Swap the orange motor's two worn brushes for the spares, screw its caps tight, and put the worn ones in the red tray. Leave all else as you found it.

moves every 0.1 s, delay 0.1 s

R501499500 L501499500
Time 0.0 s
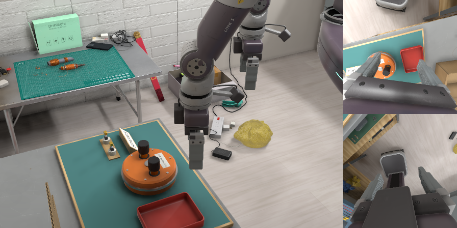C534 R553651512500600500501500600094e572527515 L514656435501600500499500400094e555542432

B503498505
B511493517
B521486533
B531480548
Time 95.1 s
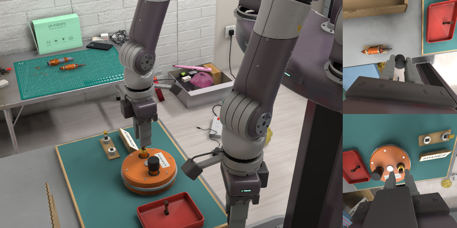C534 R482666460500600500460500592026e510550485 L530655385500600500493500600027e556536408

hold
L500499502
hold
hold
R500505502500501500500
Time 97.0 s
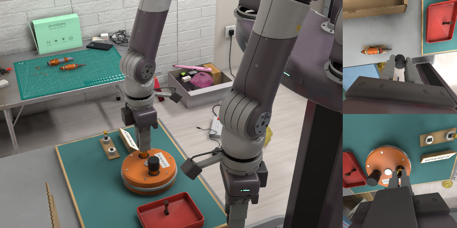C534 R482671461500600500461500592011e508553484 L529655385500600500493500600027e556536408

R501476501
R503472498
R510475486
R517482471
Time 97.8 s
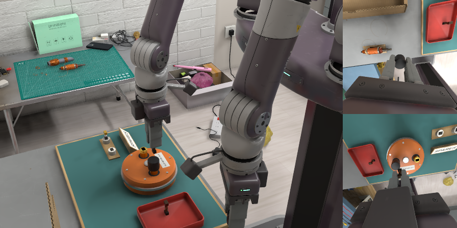C534 R492658443500600501461499592011e520547476 L529655385500600500493500600027e556536408

R526507458
R523515464
R516526476
R508534488
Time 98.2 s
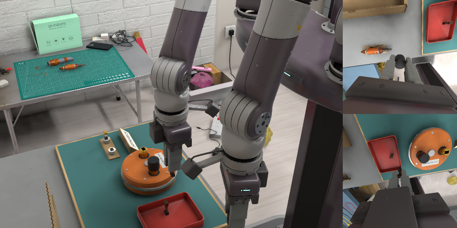C534 R502662426500600501461499592011e526557467 L529655385500600500493500600027e556536408

R502532497
R500524501
R500512502
hold
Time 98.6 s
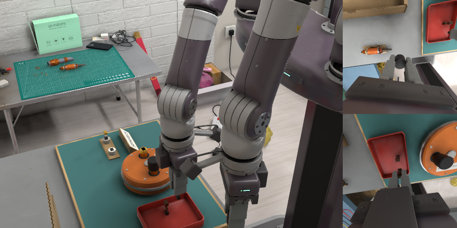C534 R503675424500600500461500592011e525565464 L529655385500600500493500600027e556536408

R501499501
hold
R500501501
R500507501
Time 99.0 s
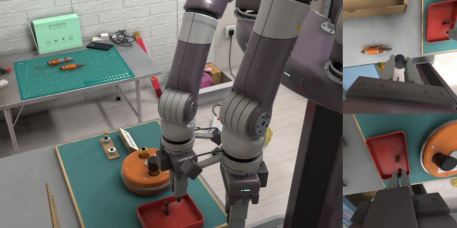C534 R504675424500600500461500592011e525566464 L529655385500600500493500600027e556536408

R500513501
R500516502
R500514501
R501508501
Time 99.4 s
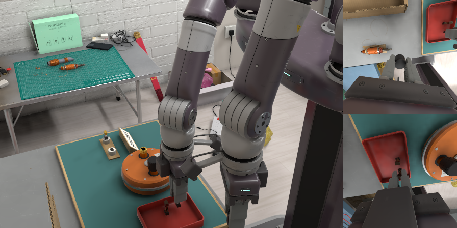C534 R503681424500600500461500592011e525571463 L529655385500600500493500600027e556536408

R501503502500500500515
hold
hold
hold
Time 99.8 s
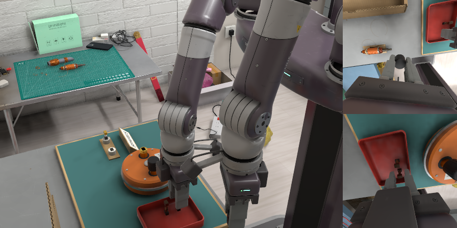C534 R503682424500600500461500592026e525572463 L529655385500600500493500600027e556536408

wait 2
R501486501
R500473502
R495461508
R489458516
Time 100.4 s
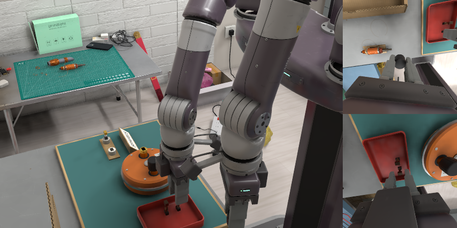C534 R503675424500600500461500592026e525563465 L529655385500600500493500600027e556536408

R479468529
R471483539
R467494545
R466498546
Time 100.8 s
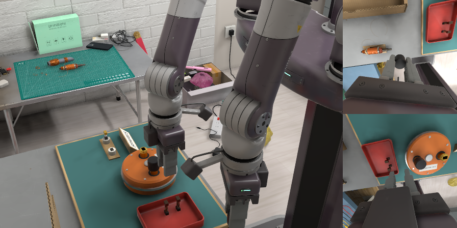C534 R493664437500600499461501592026e518553475 L529655385500600500493500600027e556536408

R466499546
R466499547
R466499546
R466500546
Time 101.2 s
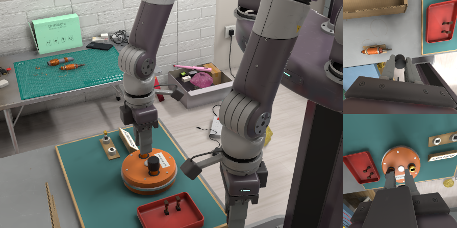C534 R479664456500600500461501592026e509551485 L529655385500600500493500600027e556536408

R466500546
R466500546
R466500546
R467503545
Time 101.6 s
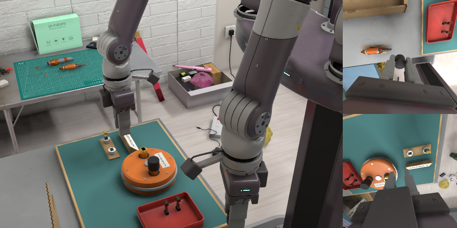C534 R465664475500600500461500592026e500551497 L529655385500600500493500600027e556536408

R471515539
R477526531
R487528518
R495523508
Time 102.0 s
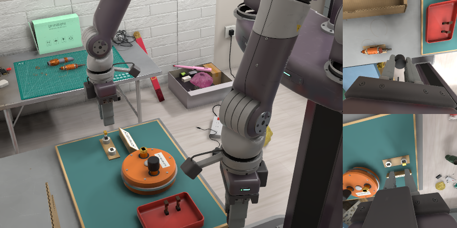C534 R454671489501600500461500592026e492560505 L529655385500600500493500600027e556536408

R499513502500500501500
R501504501
hold
hold
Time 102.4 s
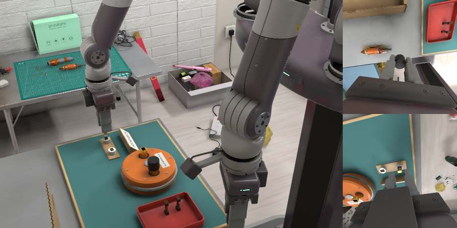C534 R453676490500600500461500592026e492563505 L529655385500600500493500600027e556536408

R499506500
R499512499
R500514500
R501512500
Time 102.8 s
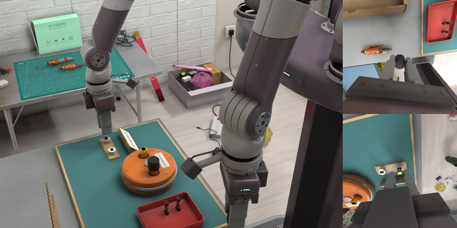C534 R453680490500600500461500592026e491567504 L529655385500600500493500600027e556536408

R501506501
hold
hold
R501499500500499500474
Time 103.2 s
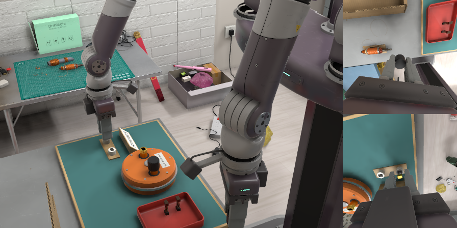C534 R452682490500600500461500592026e490568504 L529655385500600500493500600027e556536408

hold
hold
hold
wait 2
R500493501
